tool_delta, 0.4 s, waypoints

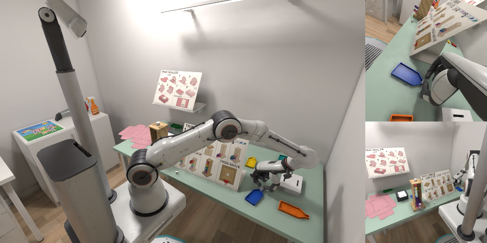R 394 736 694, -6 100 -5, -63 0 78, 2, tips 25 49 154, 26 84 156, 9 62 98, -14 58 88, -30 56 80. Base. Camera 1561, -2 42 91, 100 5 0

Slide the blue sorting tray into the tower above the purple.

R500500505500510500510t500494501i499506501m499499507r500499506l500499503 B500501500
